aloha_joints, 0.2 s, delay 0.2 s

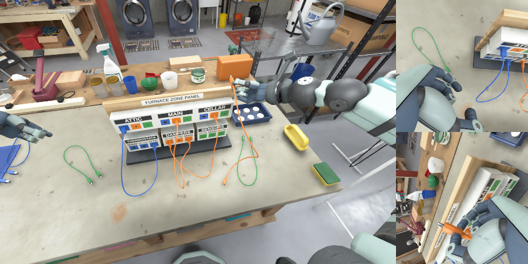R joints 126 69 66 113 27 -10 68, 558 -178 392, 43 90 12, 52 -13 -85, 3, tips 15 27 90, 16 47 92, 5 38 53, -9 36 47. L joints 151 15 -44 87 -68 -51 69, 460 329 352, -20 -80 -57, -58 -38 72, 19, tips 14 -17 90, 14 -62 91, 5 -36 63, -8 -34 56. Torso joints 831. Base. Head -8 49. Camera 131 -12 682, 65 -10 -75, -15 -99 0
[2.636, 0.261, -0.768, 1.513, -1.183, -0.898, 1.206, 0.24, 0.014, -0.017, 0.090, 0.014, -0.062, 0.091, 0.005, -0.036, 0.063, -0.008, -0.034, 0.056, 2.194, 1.210, 1.157, 1.969, 0.477, -0.168, 1.179, 0.04, 0.015, 0.027, 0.090, 0.016, 0.047, 0.092, 0.005, 0.038, 0.053, -0.009, 0.036, 0.047, 0.831, 0.000, 0.000, 0.000, -0.147, 0.849]

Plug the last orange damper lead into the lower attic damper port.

[2.634, 0.262, -0.767, 1.511, -1.182, -0.897, 1.206, 0.24, 0.014, -0.017, 0.090, 0.014, -0.062, 0.091, 0.005, -0.036, 0.063, -0.008, -0.034, 0.056, 2.081, 1.238, 1.164, 2.217, 0.484, -0.001, 1.326, 0.00, 0.016, 0.032, 0.088, 0.017, 0.042, 0.089, 0.005, 0.038, 0.054, -0.009, 0.036, 0.047, 0.832, 0.000, 0.000, 0.000, -0.147, 0.849]
